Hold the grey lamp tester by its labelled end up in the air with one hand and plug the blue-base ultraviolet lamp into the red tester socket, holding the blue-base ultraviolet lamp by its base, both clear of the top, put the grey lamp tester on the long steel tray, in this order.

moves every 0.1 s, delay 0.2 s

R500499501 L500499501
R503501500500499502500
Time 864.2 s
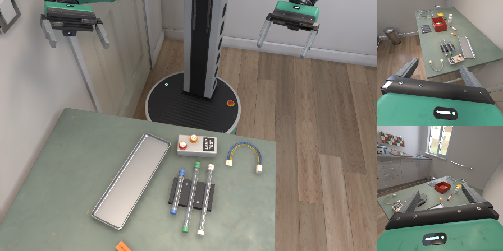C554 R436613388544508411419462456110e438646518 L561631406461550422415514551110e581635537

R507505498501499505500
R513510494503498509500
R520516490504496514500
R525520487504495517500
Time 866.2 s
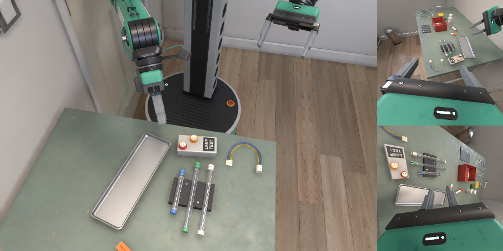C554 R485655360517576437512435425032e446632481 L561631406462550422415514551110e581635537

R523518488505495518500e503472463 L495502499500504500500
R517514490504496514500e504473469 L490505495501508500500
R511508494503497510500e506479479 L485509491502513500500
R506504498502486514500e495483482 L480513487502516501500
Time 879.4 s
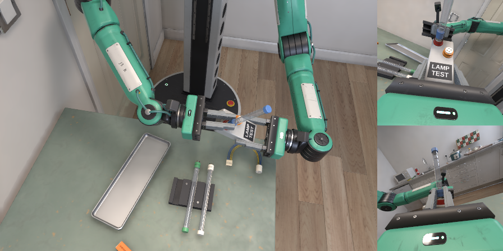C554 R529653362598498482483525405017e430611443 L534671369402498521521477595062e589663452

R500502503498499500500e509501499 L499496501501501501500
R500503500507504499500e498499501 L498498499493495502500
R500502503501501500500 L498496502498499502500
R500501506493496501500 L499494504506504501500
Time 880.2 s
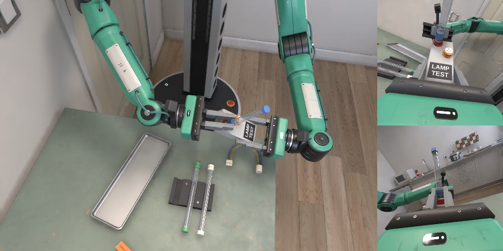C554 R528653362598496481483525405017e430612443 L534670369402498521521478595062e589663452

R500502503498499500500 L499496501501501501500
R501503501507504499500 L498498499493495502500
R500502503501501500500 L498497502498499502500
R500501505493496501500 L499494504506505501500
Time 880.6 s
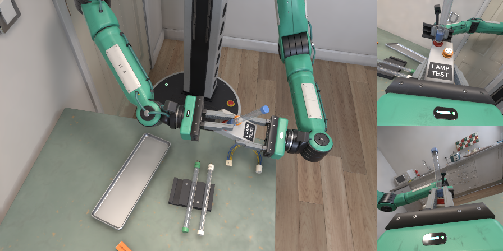C554 R528654362598495481483525405017e430613443 L534670369402498520520477595062e590663452

R500502503499499500500 L499496501501501501500
R500503501507504499500 L498498499493495502500
R500502503501501500500 L498497502498499502500
R500501506492496501500 L499495504506505501500
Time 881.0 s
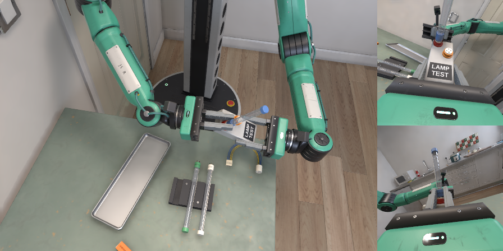C554 R528654362598494481483525405017e430614444 L534670369402498520520478595062e590663452

R501502503498499500500 L499496501501501501500
R500502500508504499500e497499500 L498498499493496502500
R500501503502501500500 L498496502499499502500
R500501505492496501500 L498495504507505501500
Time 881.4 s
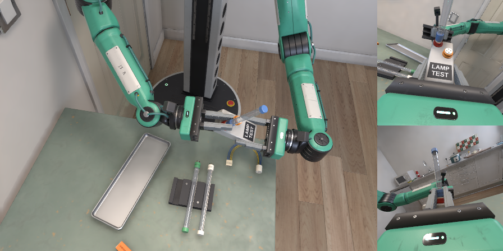C554 R528654362598493481483525404017e430614444 L534670368402498520520478595062e590663452

R501502503498499500500 L499497502502502501500
R501502501508504499500 L498498500494496502500
R500501503501501500500 L498496501497498502500
R500501505492496501500 L498495503503502501500
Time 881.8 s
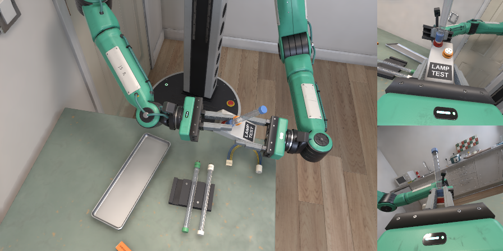C554 R528655362598493481483525405017e430615444 L534670369402498521521477595062e590663452

R501502503498499501500 L499496502501501501500
R501502501507504500500 L499498500497499502500
R500501503502501500500 L498496501499500502500
R500501504494497501500 L498495503502502501500
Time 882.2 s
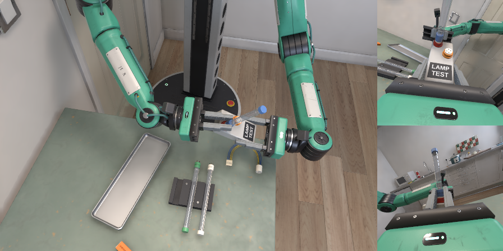C554 R528655362598492481483524404017e430615444 L534670369402498520520477595062e590663452

R501501503498499501500 L499496502501501501500
R501502502505503500500 L499497501498499502500
R500502502503502500500
R499501503499499500500 L497496502500500501500
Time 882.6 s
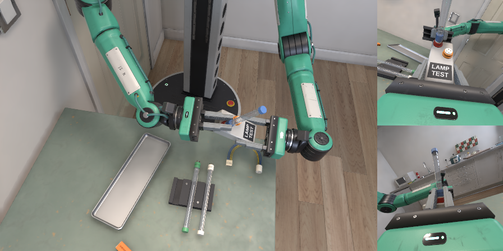C554 R527654362598492481483524404017e430615444 L534670369402498521521477595062e590663451

R500499503
R500497502499499501500
R500496501
R501496501499500501500
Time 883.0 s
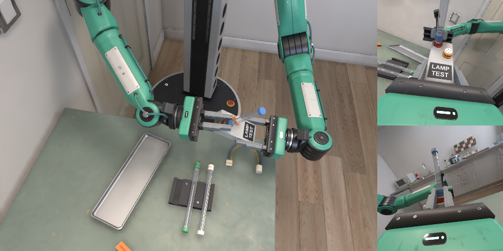C554 R527654363598492481483524404017e430615444 L534670369402497520520478595062e590663451

hold
hold
hold
R500498502500500500500
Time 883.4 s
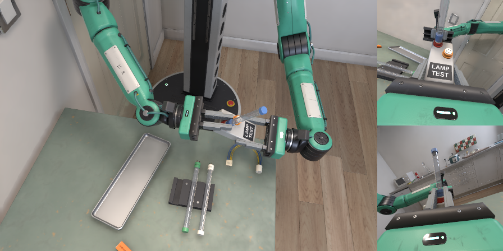C554 R527654362598493481483523404017e430614444 L534669369402496520520478595062e589663451

R500498502500499501523
R499498502
R496498502
R486497504e491495500
R477493506
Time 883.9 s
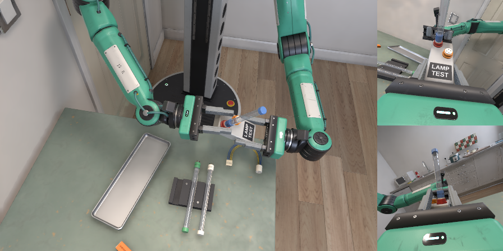C554 R527653363598494482484523404040e430614444 L534670369402497521521478595062e589663451

R477486506500497500500
R482480505500495500500
R491485504500496500500 Le511494496
R498494503 Le524488494
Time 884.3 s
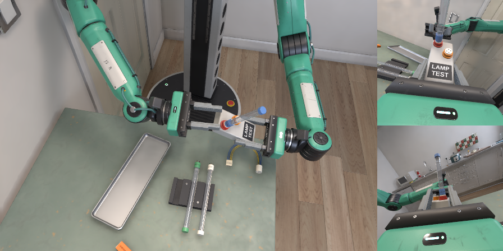C554 R518648364599494485487524404040e421609443 L534670369402497521521478595062e589663451

L501499501e528485492
Le527484491
L500498501e525483490
Le523482489
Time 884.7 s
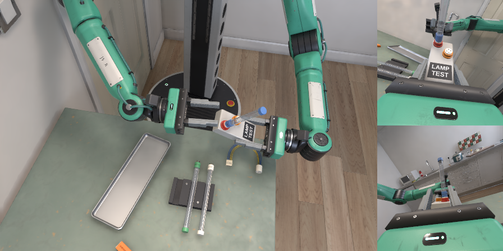C554 R518647364599494487489524404040e421608443 L534670369402497521521478595062e601658450

Le521481488
L500498501e520480487
R499490502500498500500 L498499501500498500500e515484490
R497471501500493500500 L493500500500495499500
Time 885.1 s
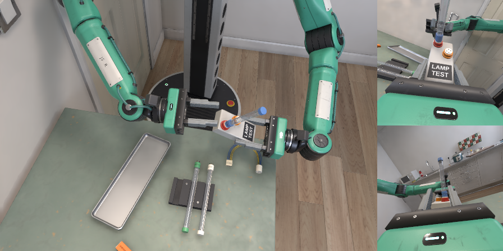C554 R518647364599494487489524404040e421608443 L534670369402496521521478595062e612649446

R494457501500490500500 L486501500500492499500
R493453502500489500500e508471489 L478503500501487499500
R493453502499488500500e512472491 L473505499501483498500
R493452502499488500500e514475492 L472505498500482498500
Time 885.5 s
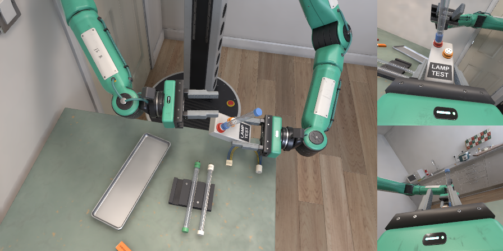C554 R516632364600494500501524403040e421597440 L528671368400498508509477597062e614650449

R492453502500489500500e515479492 L473505498500482497500
R490455502500489500500e518480493 L472505499500482497500
R491461503500490500500e519486494 L472505499500482497500
R494473503500493500500 L472505499500482496500
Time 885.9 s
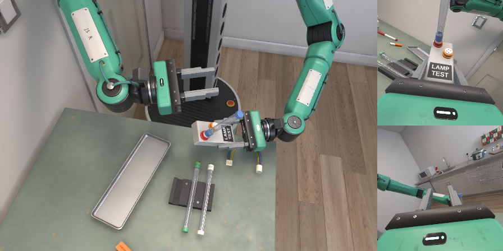C554 R512612364598494517518524405040e426586437 L516674366402502481481477595062e613655458

R496484503500495499500 L472506499500482495500
L471506499501482496500
L470506499500483496500
L468507500500483495500
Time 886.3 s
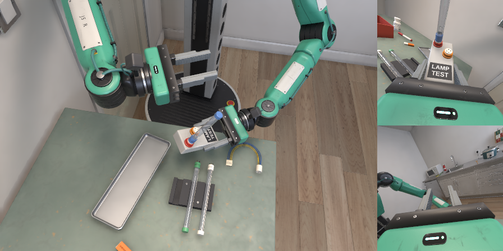C554 R510604364597494525526524406040e429583437 L503677365411508455454478586062e609658463

L466506500500483495500
L465506500500483494500e492484452
L466508500501484492500e482486451
R499498502 L468509500504486490500e473491459
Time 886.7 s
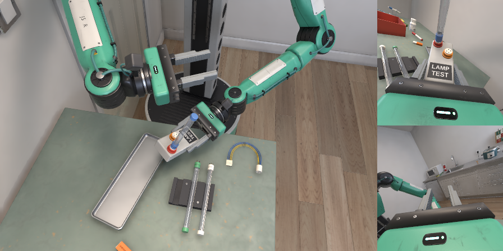C554 R510604364597494525526524406040e429584437 L489680364427514433432482571062e606655451

L470509501506487488500
L473511502507489487500
L474513503507490487500
R500499503 L476516503508491487500
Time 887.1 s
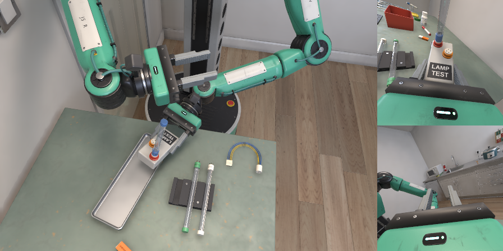C554 R510604364597494525526524406040e429583437 L476685363446531422417490554062e593653436

L480516503507493489500
L487511503505495492500
L492506503503497495500
L497501502501498498500
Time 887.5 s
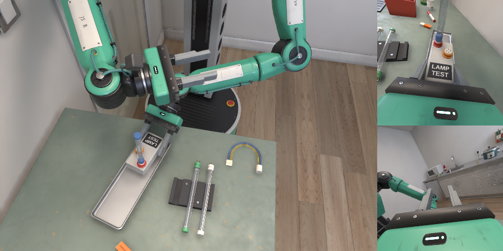C554 R510604364597494525526524406040e429583437 L467692364461547421410499543062e578655432

hold
hold
hold
L500501501499500500500
L499504501
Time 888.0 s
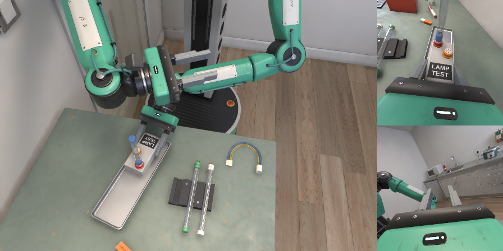C554 R510604364597494525526524406040e429583437 L467693364463548421409500542062e576655432

L499508501498500500500
L499511501e495502502
L499511501499500501500e495501501
L499509501
